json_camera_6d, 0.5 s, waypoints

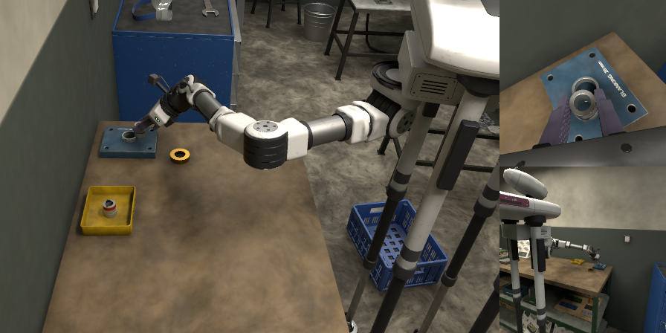R -320 -121 1472, -76 38 53, 24 -59 77, 31. Base. Camera 930, 8 -78 -62
{"arm": {"position": [-0.320, -0.121, 1.472], "rotation": [-0.604, -0.714, -0.353, 0.242, -0.587, 0.772], "gripper": 0.031}, "base": [0.000, 0.000, 0.000]}

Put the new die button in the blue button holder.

{"arm": {"position": [-0.348, -0.125, 1.479], "rotation": [-0.603, -0.715, -0.354, 0.243, -0.587, 0.772], "gripper": 0.000}, "base": [0.000, 0.000, 0.000]}
